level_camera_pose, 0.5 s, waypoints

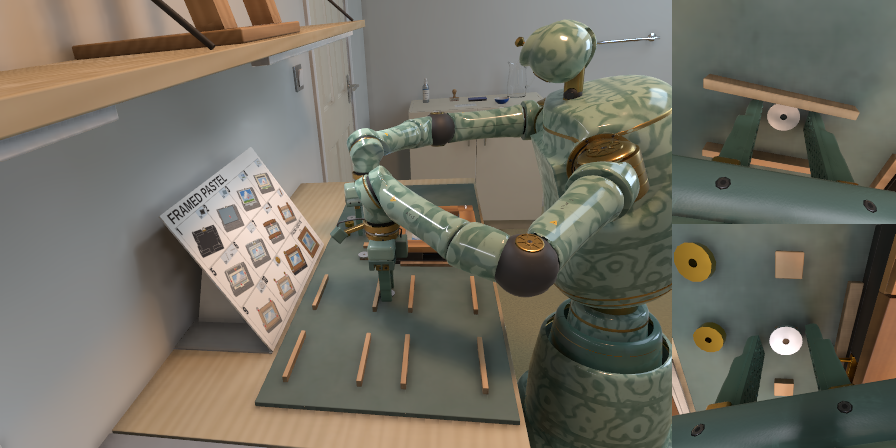R 37 502 1109, -2 100 -2, 100 2 7, 38. L 53 509 830, 2 100 0, 19 0 98, 38. Base. Camera 531, -4 40 92, 100 10 0
R509625527498600498600502507038 L513627457502600500519500598038 B500500500

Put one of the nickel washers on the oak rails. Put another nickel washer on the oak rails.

R509626527498600498600502507021 L513627458501600500519500598020
